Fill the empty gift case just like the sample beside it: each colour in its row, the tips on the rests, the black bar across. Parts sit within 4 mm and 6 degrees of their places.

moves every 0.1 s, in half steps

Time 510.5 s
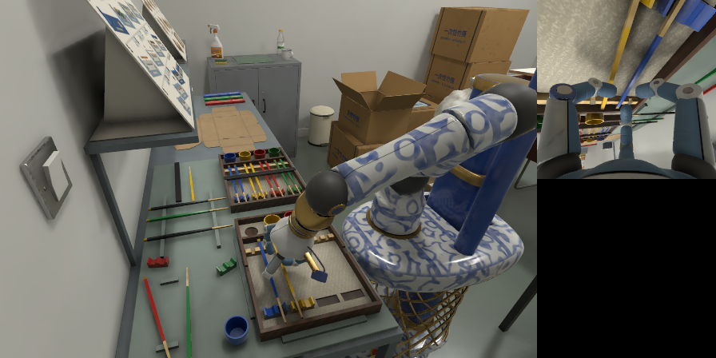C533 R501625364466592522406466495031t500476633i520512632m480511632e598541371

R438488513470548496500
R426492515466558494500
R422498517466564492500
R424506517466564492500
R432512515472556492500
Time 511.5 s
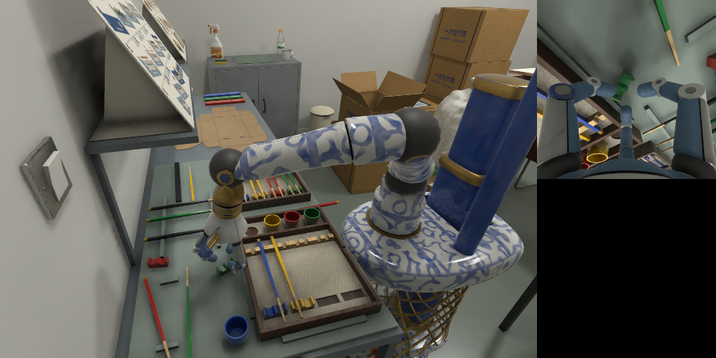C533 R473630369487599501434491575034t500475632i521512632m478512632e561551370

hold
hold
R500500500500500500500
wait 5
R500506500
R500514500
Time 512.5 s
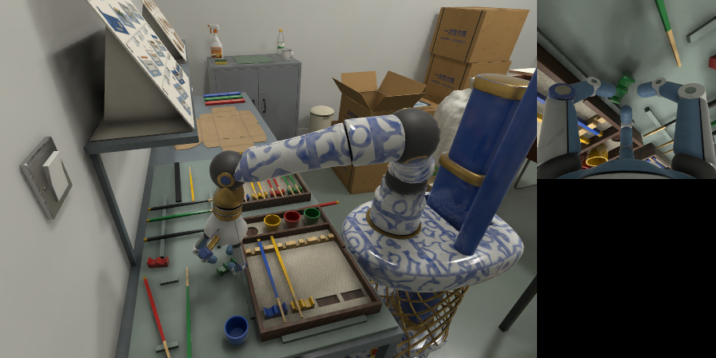C533 R473631369487599501434491575034t500475632i521512632m478512632e560552370

R500520502e498512490
R500522502
R500518500
R500512500
hold
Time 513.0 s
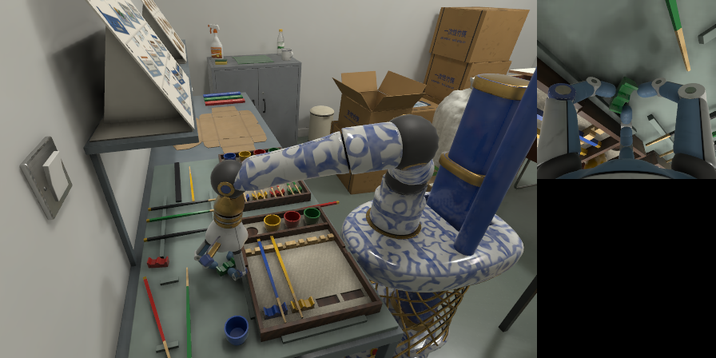C533 R473636369487599501434491575034t500475632i521512632m478512632e560554368

hold
hold
R500500500t500506500i496498500m504498500
hold
Ri496498500m504498500
Rt500499500i500499500m501500500
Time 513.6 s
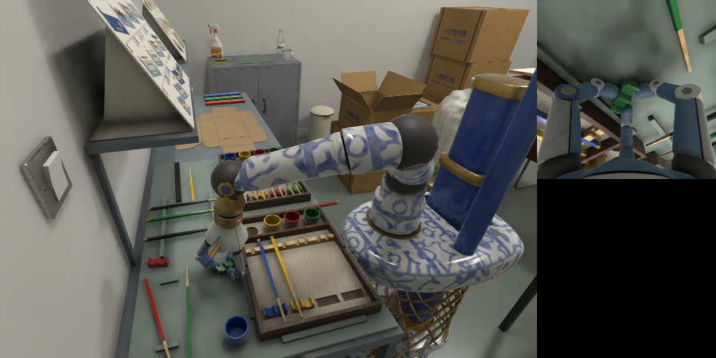C533 R473636369487599501434491575026t500479633i518511633m482511633e560554368

Rt500501498i498498498m503498498
Rt500503497i495496496m505496496
Rt500505497i494496496m506496496
Rt500505498i494496497m505496497
Rt500506498i496497499
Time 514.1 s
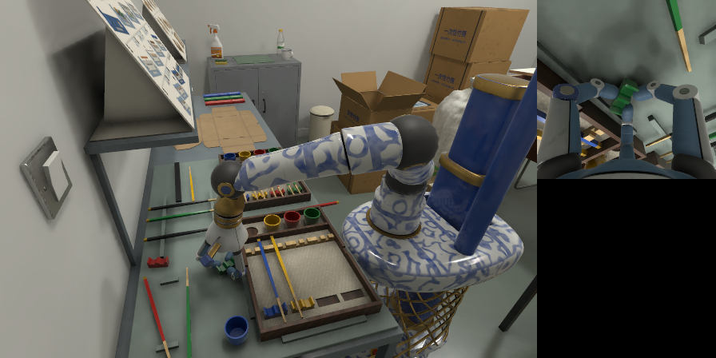C533 R473636369487599501434491575021t500479632i514510630m485510630e560554368

Rm502496499
Ri498496499
R500492500
R502478500
R508466498500494498500
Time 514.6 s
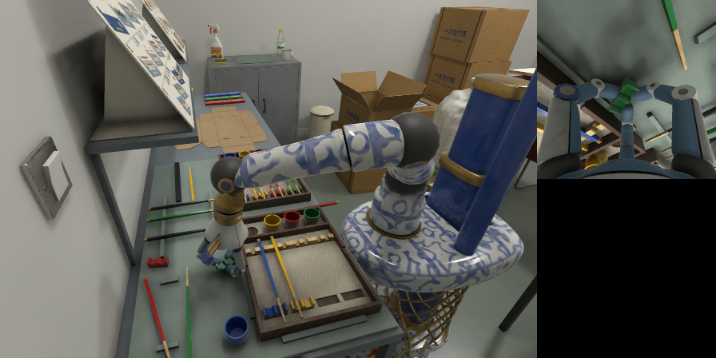C533 R473633369487599501433491574021t500480632i514510631m486510631e560553368

R516460496502482496500
R526462492502468496500t500506497i499495498m501495498
R536468486502454494500
R550476482504442492500
R560482480504432490500e532468520
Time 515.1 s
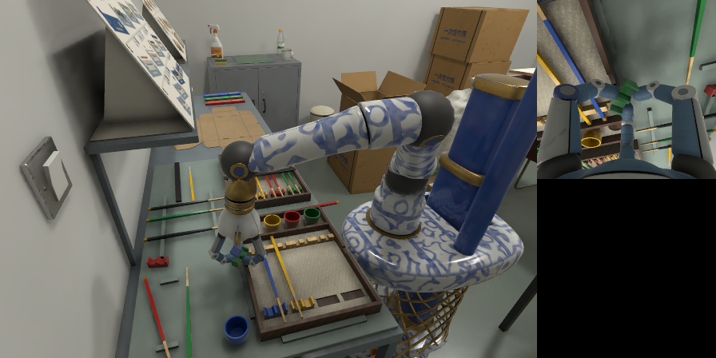C533 R483624365492600499409493541021t500480632i514510631m485510631e566545373

R566486479502426490500e532468524
R568490479500422490500e530466528
R568494479498422490500i500495499m500495499
R570498477498422490500
R570502479496422490500
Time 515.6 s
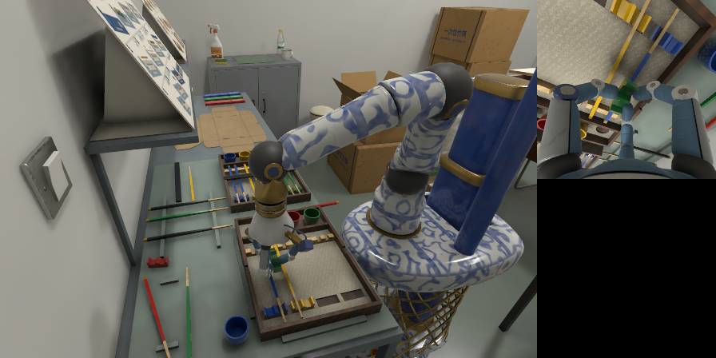C533 R503623359503600497405501468021t500480632i514510631m485510631e575536382

R572502479494424490500
R572504479492424492500
R572506479490424492500e520482530
R572508481490424492500e518484526
R572510481488422492500e514484528
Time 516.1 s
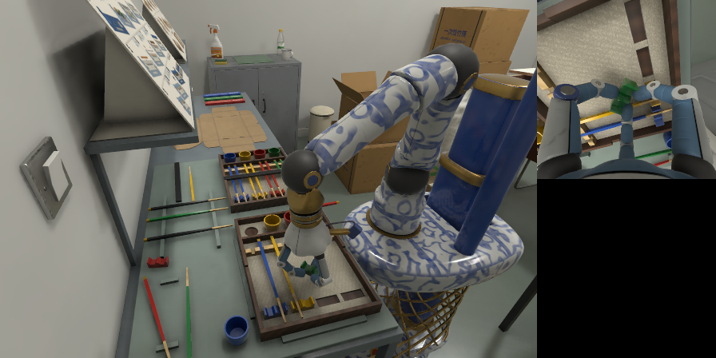C533 R523625354512599494452501412021t500480632i514510632m485510631e580529391

R572510481486424494500t500505497i501495499m500495499e510486526
R570512481486428494500e510490524
R564514483486434494500e506494516
R554514486486444494500
R540512490488456496500
